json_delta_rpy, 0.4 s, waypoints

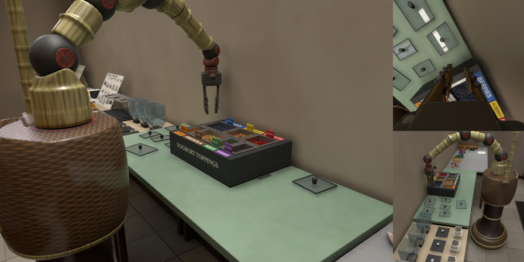R 741 210 163, -1 0 -100, 88 -48 -1, 32. Base. Camera -120 -944 491, 53 80 -29, 83 -56 -3

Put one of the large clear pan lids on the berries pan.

{"arm": {"position": {"x": -15.5, "y": 107.2, "z": -31.9}, "rotation": {"roll": 0.2, "pitch": -0.4, "yaw": -25.3}}}
